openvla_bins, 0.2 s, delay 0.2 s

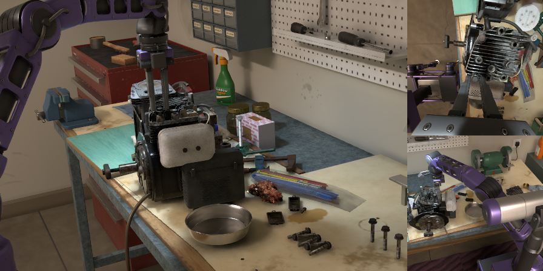R -108 -75 1498, 6 95 32, 94 -16 29, 21. Camera 663, -7 -94 -32

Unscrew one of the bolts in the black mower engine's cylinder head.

128 128 128 128 131 130 0
